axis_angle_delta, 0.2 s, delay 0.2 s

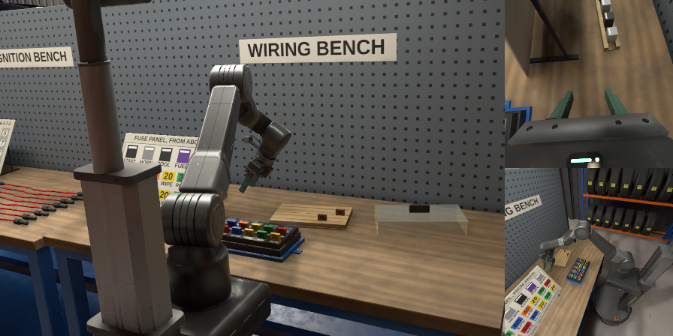R 710 230 95, 0 56 -83, 100 0 0, 60. Base. Camera -820 -650 659, 84 47 -27, 47 -88 -6

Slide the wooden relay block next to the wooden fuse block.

position: 6.0 7.9 -1.2; rotation: 1.00 -0.01 -0.02 13.4; gripper: 6.8
base: 0.0 0.0 0.0
